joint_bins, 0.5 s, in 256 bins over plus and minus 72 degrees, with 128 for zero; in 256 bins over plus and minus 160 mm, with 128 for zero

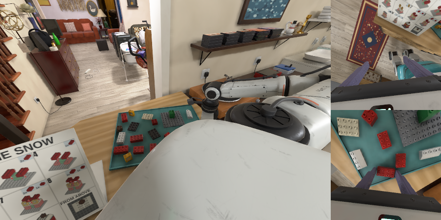R joints 83 128 -107 124 80 -69 -13, 151 -529 27, 0 0 -100, 19 -98 0, 71. L joints -2 127 44 120 -37 99 -129, 269 258 382, 0 0 -100, 0 -100 0, 128. Torso joints 377. Base. Head -60 40. Camera 112 -74 536, 38 -66 -65, -87 -50 0

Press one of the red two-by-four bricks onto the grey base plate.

128 128 128 128 128 128 128 104 128 128 128 128 128 128 128 255 128 128 128 128 128 128
